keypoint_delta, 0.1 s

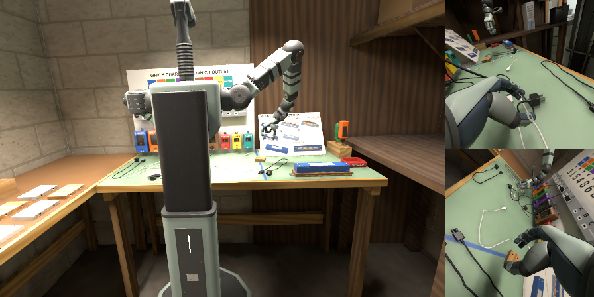R 244 273 1229, 0 100 0, -89 0 46, 38, tips 13 14 104, 20 65 105, 5 65 105, -8 34 55. L -311 380 1294, -2 80 -61, -100 2 6, 38, tips 13 -14 104, 20 -64 106, 5 -65 105, -8 -34 55. Base. Camera 447, -1 25 97, 100 5 0

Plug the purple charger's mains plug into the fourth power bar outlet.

R501501501503499497495499501t500501500i500500500m500500500r500500499 L512521509489492495497494491t500500500i500500500m500500500r500500500 B500500500
